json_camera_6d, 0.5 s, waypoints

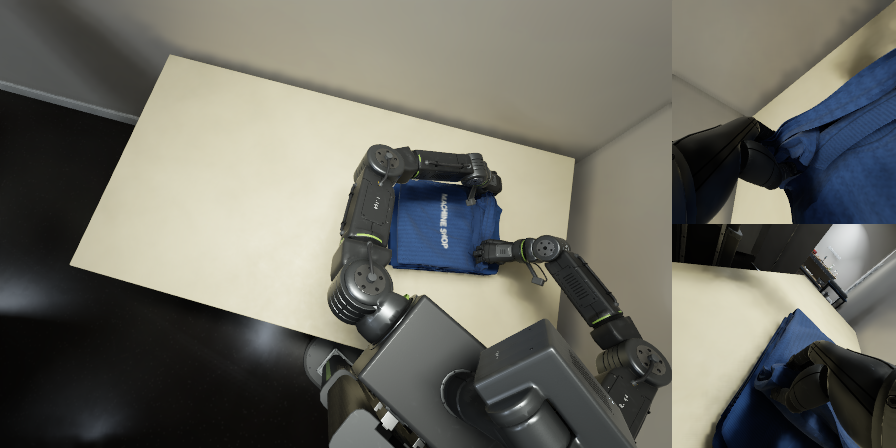R 435 108 1088, -2 27 96, -99 -15 2, 5, tips 14 33 104, 18 52 106, 3 50 105, -11 47 103, -23 47 92. L 450 -94 1141, -2 21 98, -100 1 -2, 5, tips 14 -34 103, 18 -53 106, 3 -52 105, -11 -47 103, -24 -47 92. Base. Camera 1156, 3 -27 -96
{"right": {"position": [0.435, 0.108, 1.088], "rotation": [-0.147, 0.952, -0.267, -0.989, -0.148, 0.018], "gripper": 0.005, "thumb": [0.014, 0.033, 0.104], "index": [0.018, 0.052, 0.106], "middle": [0.003, 0.050, 0.105], "ring": [-0.011, 0.047, 0.103], "little": [-0.023, 0.047, 0.092]}, "left": {"position": [0.450, -0.094, 1.141], "rotation": [0.010, 0.977, -0.212, -1.000, 0.006, -0.021], "gripper": 0.005, "thumb": [0.014, -0.034, 0.103], "index": [0.018, -0.053, 0.106], "middle": [0.003, -0.052, 0.105], "ring": [-0.011, -0.047, 0.103], "little": [-0.024, -0.047, 0.092]}, "base": [0.000, 0.000, 0.000]}

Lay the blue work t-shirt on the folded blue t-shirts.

{"right": {"position": [0.442, 0.108, 1.089], "rotation": [-0.149, 0.953, -0.263, -0.989, -0.136, 0.066], "gripper": 0.020, "thumb": [0.013, 0.021, 0.104], "index": [0.018, 0.057, 0.105], "middle": [0.003, 0.057, 0.105], "ring": [-0.010, 0.058, 0.101], "little": [-0.023, 0.058, 0.092]}, "left": {"position": [0.458, -0.093, 1.142], "rotation": [0.012, 0.975, -0.221, -0.999, 0.020, 0.035], "gripper": 0.019, "thumb": [0.013, -0.021, 0.105], "index": [0.018, -0.056, 0.106], "middle": [0.004, -0.056, 0.105], "ring": [-0.011, -0.057, 0.102], "little": [-0.024, -0.058, 0.092]}, "base": [0.000, 0.000, 0.000]}
